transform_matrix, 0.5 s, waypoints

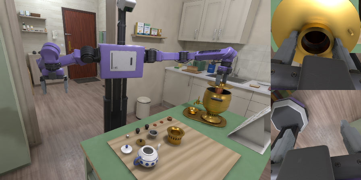R 320 -430 284, 0 0 -100, 0 -100 0, 94. L 421 672 316, 0 0 -100, 14 -99 0, 71. Base. Camera 1149 -284 578, -88 34 -34, 34 94 6
right matrix: 1.000 0.000 0.000 0.320 0.000 -1.000 0.000 -0.430 0.000 0.000 -1.000 0.284; gripper: 0.094
left matrix: 0.990 0.140 -0.001 0.421 0.140 -0.990 -0.002 0.672 -0.001 0.002 -1.000 0.316; gripper: 0.071
base: 0.000 0.000 0.000

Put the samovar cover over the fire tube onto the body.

left matrix: 0.990 0.140 -0.009 0.421 0.140 -0.990 0.000 0.672 -0.009 -0.001 -1.000 0.274; gripper: 0.050
